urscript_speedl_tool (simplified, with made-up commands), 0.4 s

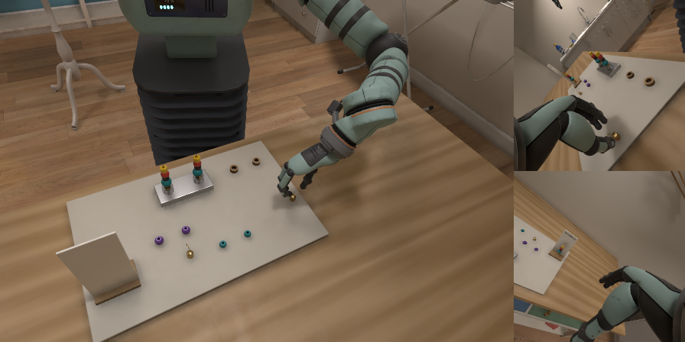R -406 267 409, 0 100 0, 13 0 -99, 81, tips 13 -10 103, 18 89 104, 3 90 105. L 116 499 389, 0 100 0, 91 0 41, 22, tips 13 -22 105, 20 -57 105, 5 -56 105. Camera 1401, 6 76 65, 100 -8 0

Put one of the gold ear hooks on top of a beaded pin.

right: speedl(in_tool([0.000, 0.000, 0.000, 0.00, 0.00, 0.00]), a=5)
right: rq_move(0)
right: set_thumb([0.000, 0.000, 0.000])
right: set_index([0.000, 0.000, 0.000])
right: set_middle([0.000, 0.000, 0.000])
left: speedl(in_tool([0.000, 0.001, 0.057, 0.00, 0.00, 0.00]), a=5)
left: rq_move(215)
left: set_thumb([0.000, -0.008, 0.001])
left: set_index([0.000, 0.009, 0.000])
left: set_middle([0.000, 0.009, 0.000])
